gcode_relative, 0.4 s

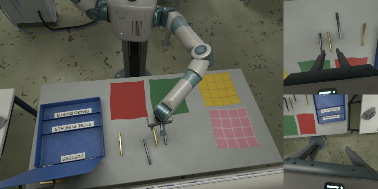R 432 -368 1490, 0 0 -100, 0 -100 0, 128. L 737 235 1033, 0 0 -100, 29 -96 0, 47. Base. Camera 1045 144 2045, -45 -2 -89, -11 99 4

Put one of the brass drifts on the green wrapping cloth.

T1 G91 G1 X0.4 Y0.0 Z-0.1
T2 G91 G1 X3.9 Y-0.2 Z-24.7
